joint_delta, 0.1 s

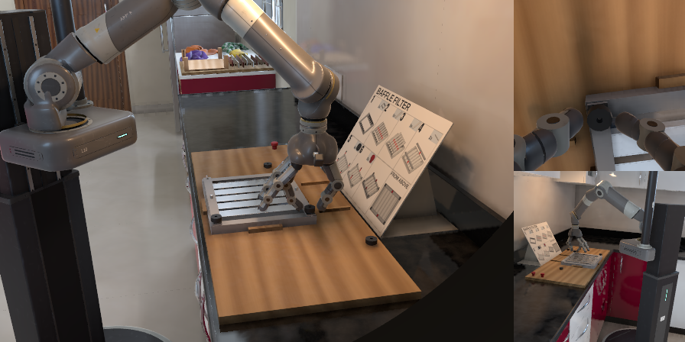R joints -44 52 -36 87 17 63 130, 635 205 72, -3 -1 -100, -87 -50 3, 31, tips 0 -28 176, 30 111 167, 0 26 178, -30 112 167. Torso joints 814. Base. Camera 1110 -828 586, -48 80 -36, 86 50 -3

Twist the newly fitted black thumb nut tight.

R525484545503457478350501t500500500i500512491m500500500r500512491 B500500500
